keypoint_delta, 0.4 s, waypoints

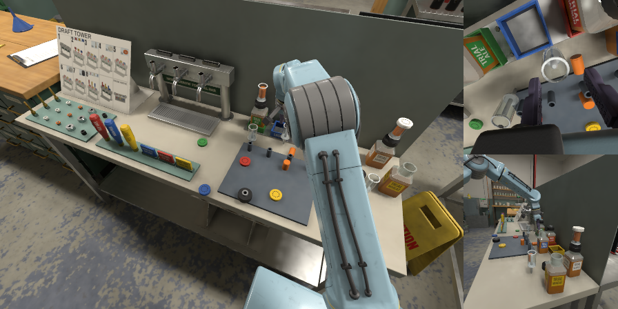R 187 533 607, 11 98 16, 83 0 -56, 48. Base. Camera 1472, 0 77 64, 100 0 0

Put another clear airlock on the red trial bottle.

R506556509 B500500500
